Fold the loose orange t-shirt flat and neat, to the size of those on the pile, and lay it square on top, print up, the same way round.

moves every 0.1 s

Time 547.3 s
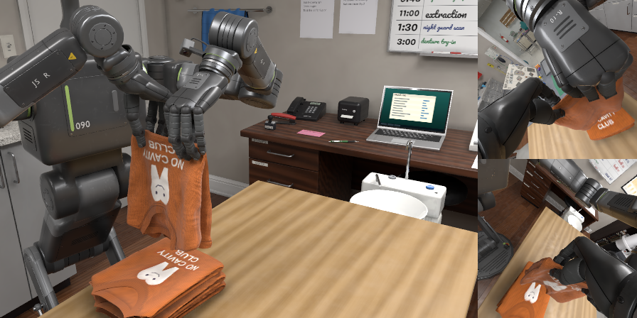C520 R456559446495600494563507577002t515535625i521553626m504551628r487548622l473549610e383547403 L476559428496600495563507577002t515464626i520447626m505447626r487451623l472451610e512547514

hold
hold
hold
hold
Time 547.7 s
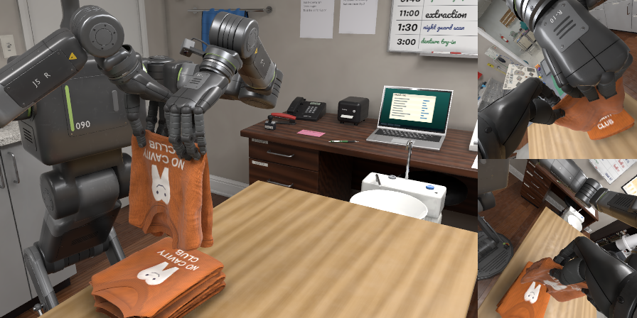C520 R456559446495600494563507577002t515535625i521553626m504551628r487548622l473549610e384547403 L476559428496600495563507577002t515464626i520447626m505447626r487451623l472451610e512547514

hold
hold
hold
hold
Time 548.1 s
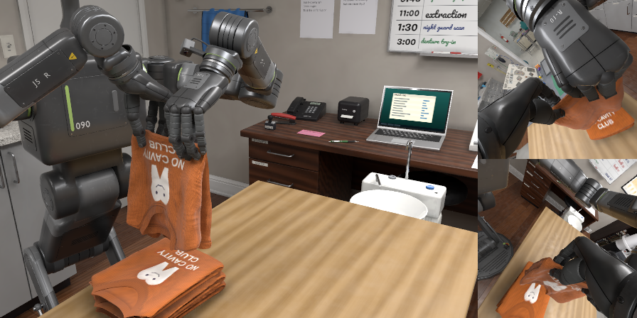C520 R456559446495600494563507577002t515535625i521553626m504551628r487548622l473549610e384547403 L476559428496600495563507577002t515464626i520447626m505447626r487451623l472451610e512547514

hold
hold
hold
hold
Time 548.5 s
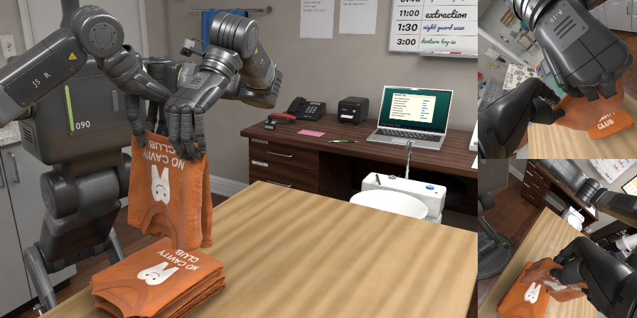C520 R456559446495600494563507577002t515535625i521553626m504551628r487548622l473549610e384547403 L476559428496600495563507577002t515464626i520447626m505447626r487451623l472451610e512547514

hold
hold
hold
hold
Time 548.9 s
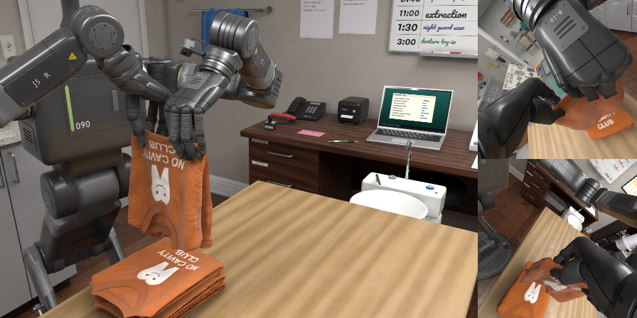C520 R456559446495600494563507577002t515535625i521553626m504551628r487548622l473549610e384547403 L476559428496600495563507577002t515464626i520447626m505447626r487451623l472451610e512547514

hold
hold
R497499499 L498499499
R495499496 L496499496
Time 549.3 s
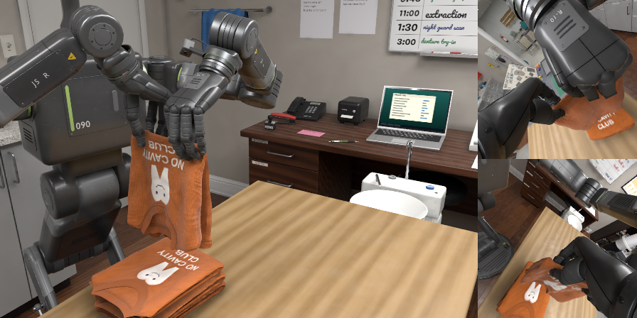C520 R456559446495600494563507577002t515535625i521553626m504551628r487548622l473549610e383547403 L476559428496600495563507577002t515464626i520447626m505447626r487451623l472451610e512547514

R493499493 L494499494
R492499492 L493499493
R491499492 L492499492
R491499492 L492498492
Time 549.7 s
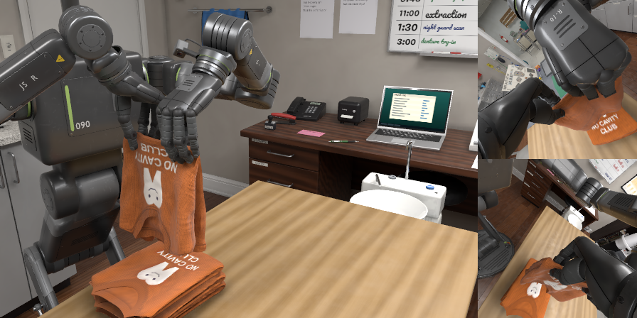C520 R452559442496600494563507577002t515535625i521553626m504551628r487548622l473549610e380548402 L473559424496600495563506577002t515464626i520447626m505447626r487451623l472451610e510546511

R490499491 L492498491
R490499490 L491499491
R490499489 L491499490e493496492
R490499489501500500500 L491499490e493495492
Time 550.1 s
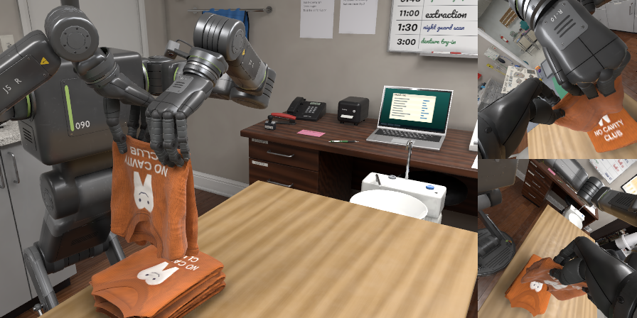C520 R448559437496600495563507577002t515535625i521553626m504551628r487548622l473549610e375549401 L470559420496600495563507577002t515464626i520447626m505447626r487451623l472451610e507545507

R489499488 L490499489
R488499488 L490499489
R488498488 L490498489
R489499488 L490499489499499500500
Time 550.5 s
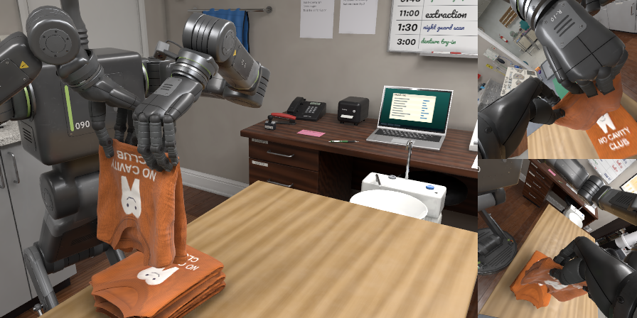C520 R444559432496600496563506577002t515535625i521553626m504551628r487548622l473549610e370550401 L466559415496600495563506577002t515464626i520447626m505447626r487451623l472451610e503544503

R489499488 L489499488
R489499488 L489499488
R488499488 L489499488
R488500488 L489500488
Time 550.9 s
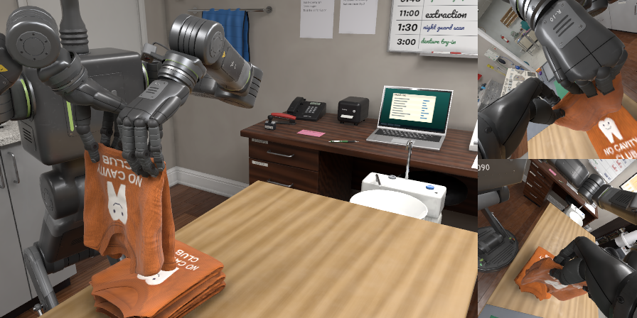C520 R440559427496600496563506577002t515535625i521553626m504551628r487548622l473549610e365550400 L462559410496600494563507577002t515464626i520447626m505447626r487451623l472451610e499543499

R488500488499500500500 L489500488
R489500488 L489501488499500501500
R489501488499501501500 L489501488
R490502489e488498500 L490501489e489492491
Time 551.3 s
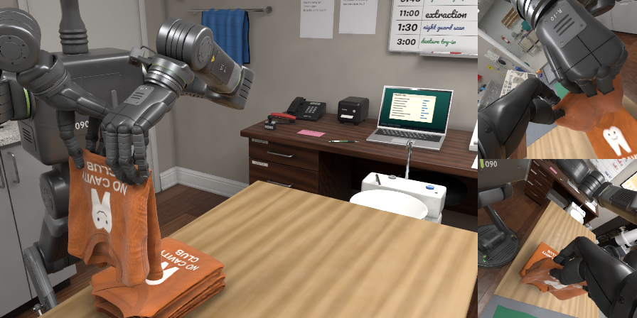C520 R435560420495600495564507577002t515535625i521553626m504551628r487548622l473549610e361551400 L456560403495600494563508577002t515464626i520447626m505447626r487451623l472451610e494542494

R490502490 L491501490e490487493
R490501490499500500500 L491501490e490486494
R491501491 L491502491e489491493
R492502491 L492502492499500500500e490494493
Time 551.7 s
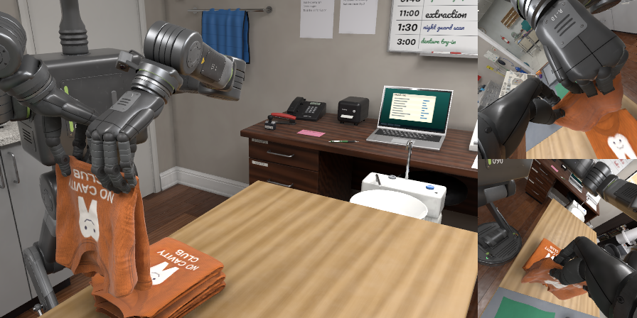C520 R431561416495600494563508577002t515535625i521553626m504551628r487548622l473549610e356551400 L453561399495600494563508577002t515464626i520447626m505447626r487451623l472451610e490538492

R493502493 L493502492e490498495
R493504494499500501500 L494504493499500501500e491499494
R494504494 L494504494e492496495
R494507495 L495507496e493499495
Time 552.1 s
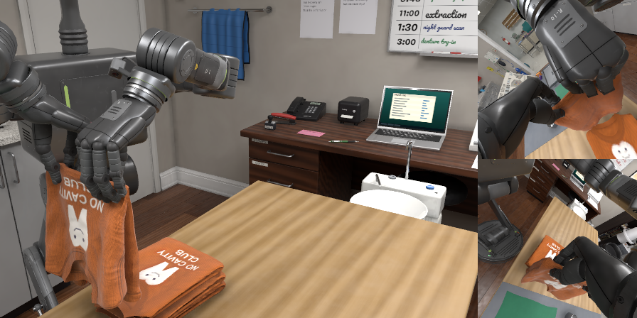C520 R428564412494600493563509577002t515535625i521553626m504551628r487548622l473549610e353552401 L450564395494600493563509577002t515464626i520447626m505447626r487451623l472451610e487536490

R495506496 L496505496499500500500e494499496
R496504497499500501500 L496504497e495499498
R498502499 L498503499
hold
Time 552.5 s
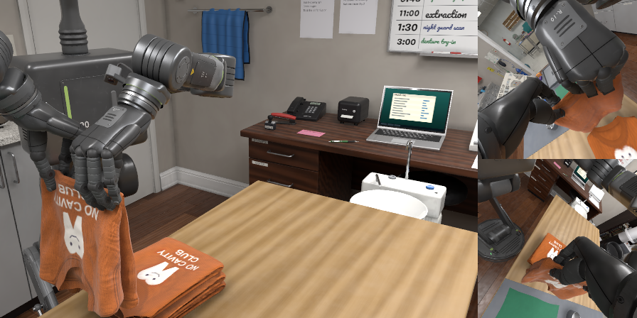C520 R427565411493599492563510577002t515535625i521553626m504551628r487548622l473549610e352552401 L449565394494599492563510577002t515464626i520447626m505447626r487451623l472451610e485536489

R500499502
hold
hold
hold
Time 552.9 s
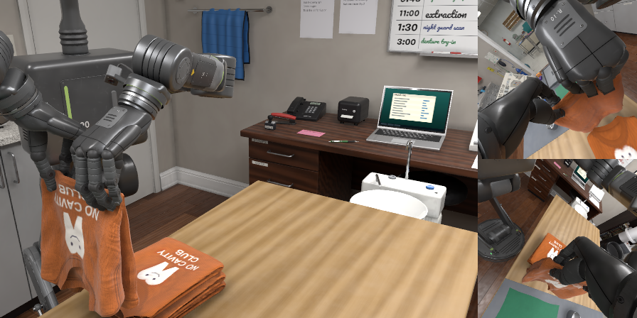C520 R427565411493599492563510577002t515535625i521553626m504551628r487548622l473549610e352552401 L449565394494599492563510577002t515464626i520447626m505447626r487451623l472451610e485536489

hold
L501498503
R500499502
hold
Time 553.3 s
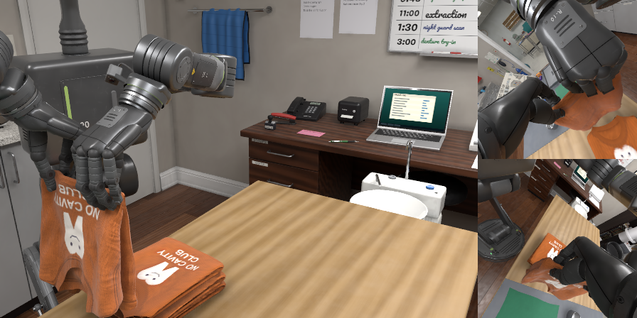C520 R427565411493599492563510577002t515535625i521553626m504551628r487548622l473549610e352552401 L449565394494599492563510577002t515464626i520447626m505447626r487451623l472451610e486536489

hold
hold
hold
hold
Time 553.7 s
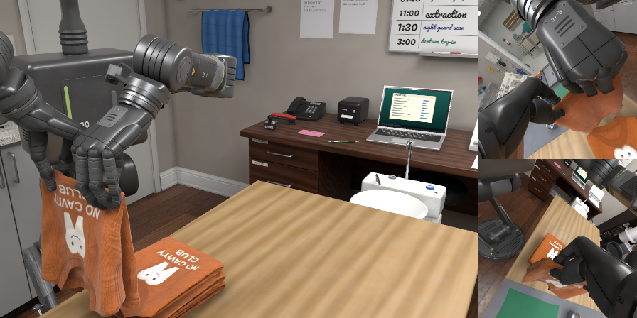C520 R427565411493599492563510577002t515535625i521553626m504551628r487548622l473549610e352552401 L449565394494600492563510577002t515464626i520447626m505447626r487451623l472451610e486536489

hold
hold
hold
hold
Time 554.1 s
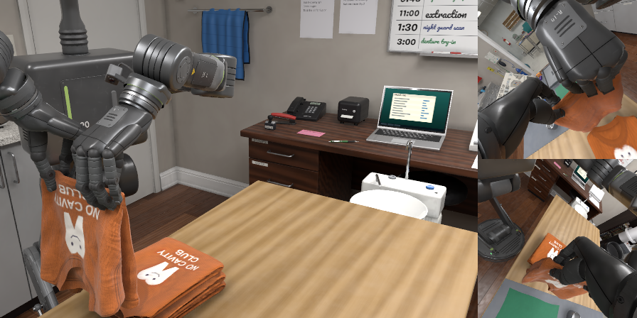C520 R427565411493599492563510577002t515535625i521553626m504551628r487548622l473549610e352552401 L449565394494600492563510577002t515464626i520447626m505447626r487451623l472451610e486536489

hold
hold
hold
hold
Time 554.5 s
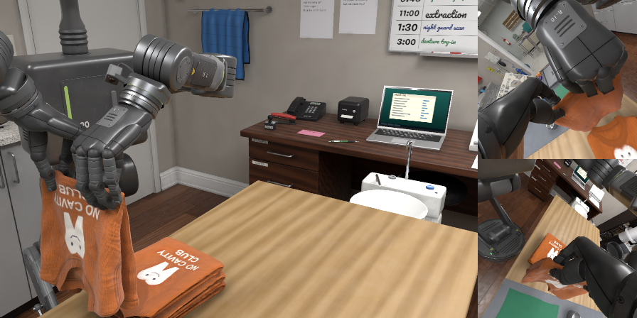C520 R427565411493599492563510577002t515535625i521553626m504551628r487548622l473549610e352552401 L449565394494600492563510577002t515464626i520447626m505447626r487451623l472451610e486536489

hold
R500501502 L500502502499500501500
R500504502 L500505502e502501501
R500507502499500500500 L501507502499500501500
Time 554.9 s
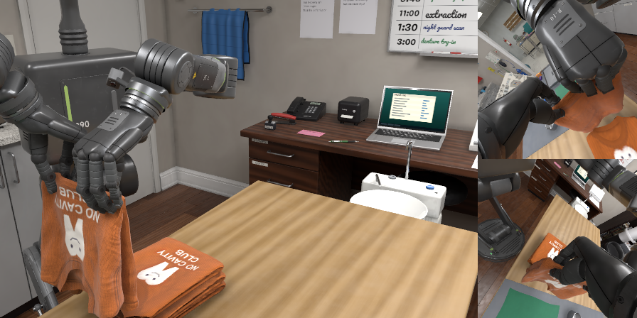C520 R427567411493599492563510577002t515535625i521553626m504551628r487548622l473549610e351553401 L449567394493599491563511577002t515464626i520447626m505447626r487451623l472451610e486537489

R501507502 L500506502
R501507502498500501500 L501508503499500501500
R501506502 L501507503
R501507503 L501507503498500501500
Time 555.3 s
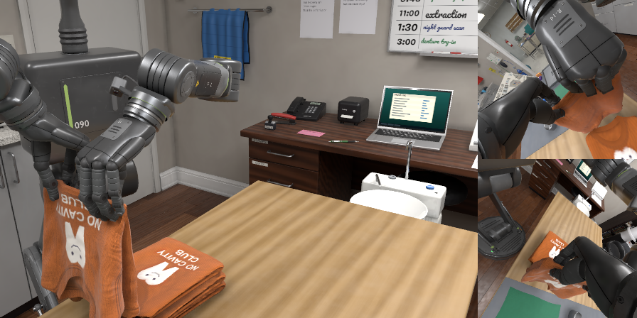C520 R427570411492599490563512577002t515535625i521553626m504551628r487548622l473549610e351554401 L449570394492599490563513577002t515464626i520447626m505447626r487451623l472451610e488539490

R502507504499500501500 L501507503498500501500
R502506504498500501500 L501507504498500502500
R503505505497500501500 L503506506498500502500
R505505507497500502500 L504505508498500502500
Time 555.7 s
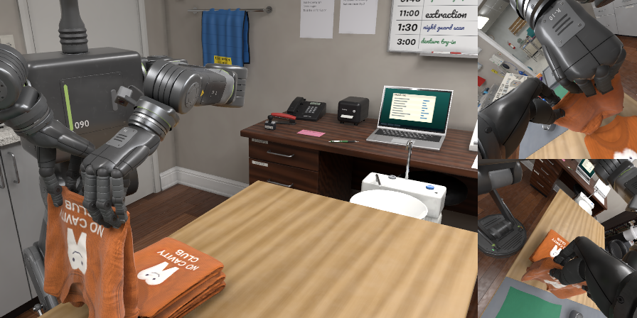C520 R428573412491599488563515577002t515535625i521553626m504551628r487548622l473549610e352555401 L450573395490599488562516576002t515464626i520447626m505447626r487451623l472451610e491542492

R506505509497500502500 L506504509497500502500
R507505511497501502500 L507505510497500502500
R508505511497501502500 L508506511497500503500
R508505511497500502500 L508505511497500503500
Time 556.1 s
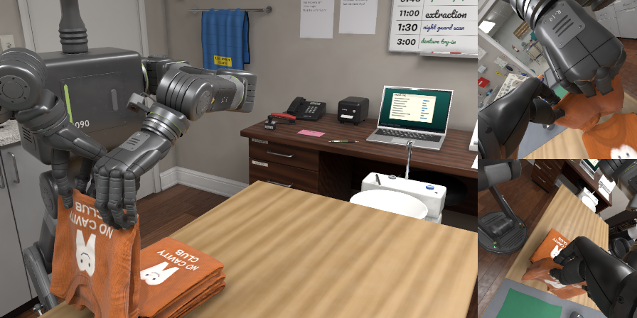C520 R431576415487598484562521575002t515535625i521553626m504551628r487548622l473549610e355555401 L453576399486598483562522576002t515464626i520447626m505447626r487451623l472451610e497546497

R507505511497500502500 L508505511497500503500e513506511
R507505511497500503500 L507506511497500502500e512507511
R507506511496500503500 L507506511497500502500e512508513
R508505510496500503500 L507505511496500503500
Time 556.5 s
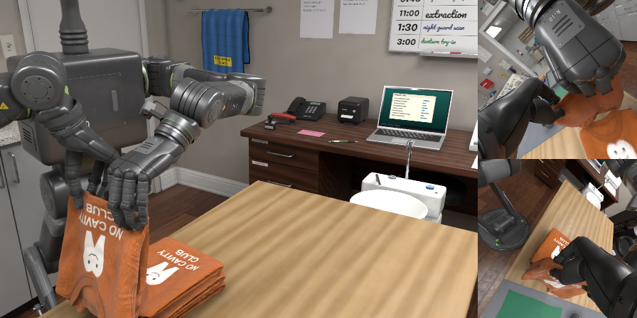C520 R434578419483596479561527574002t515535625i521553626m504551628r487548622l473549610e360556401 L455579402483596479561527575002t515464626i520447626m505447626r487450623l472451610e502549502

R508506511496500503500 L508506511496500503500
R508506511496500503500 L508507511496500503500
R508506512496500502500 L508507511497500503500
R508506511496500502500 L508506511497500503500
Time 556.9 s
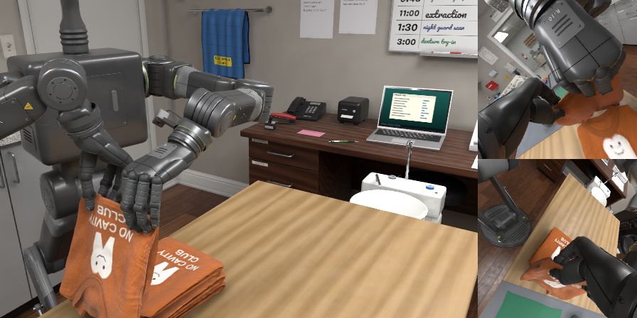C520 R436581422480595475560532573002t515535625i521553626m504551628r487548622l473549610e365556401 L458581405479594474560533573002t515464626i520447626m505447626r487450623l472451610e507554508

R507506511497500503500 L508506511496500503500
R507507511496500503500 L508507511496500503500
R508507512496500503500 L508508512496500503500
R509507512496500503500 L508507512496500504500
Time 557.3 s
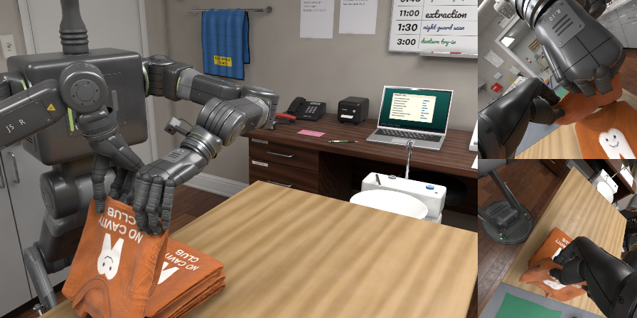C520 R440584426476592469558539571002t515535625i521553626m504551628r487548622l473549610e370556401 L461585410475592469558540571002t515464626i520447626m505447626r487450623l472451610e510560514

R508507512496500503500 L508507511496500504500
R508507511496500503500 L508507511496500503500
R507507511496500503500 L508507511496500503500
R507508511496500503500 L507508511496500503500
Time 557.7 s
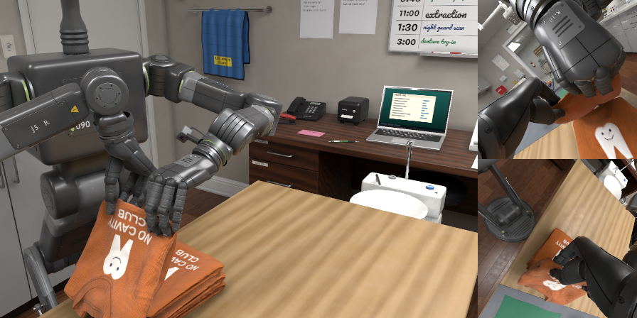C520 R443587430472589465557545569002t515535625i521553626m504551628r487548622l473549610e377556402 L464588413471589464556546569002t515464626i520446626m505447626r487450623l472451610e512566520

R507508511496501503500 L508509511496500503500
R508508510496501503500 L507508510496500503500m500513493
R508507510496500503500 L507508510496500504500
R507508510495500504500 L507508510496500504500
